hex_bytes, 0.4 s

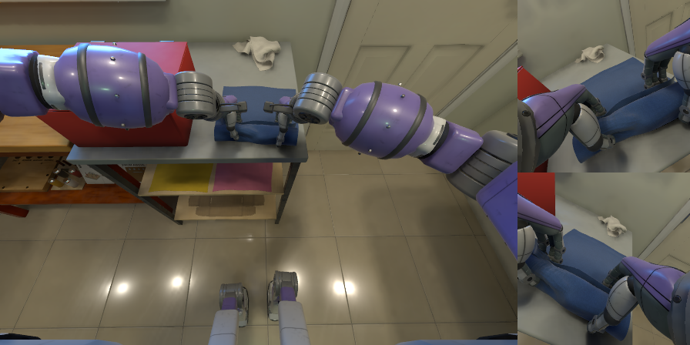R 58 443 378, -18 98 -4, 4 5 100, 49, tips 15 -1 125, 20 63 125, 4 63 125, -12 62 122. L -65 443 383, 17 98 -5, -4 -5 -100, 26, tips 15 -19 124, 21 -60 125, 4 -60 125, -13 -56 122. Base. Head 0 62. Camera 1317, 0 88 47, 100 0 0

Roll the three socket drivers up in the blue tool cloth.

7FE7FA805800800800A50800800800800800800800800800800800800800800800800800800E687FD7DF7FC7F581E8027FA8258047FF81E80282080A800800800
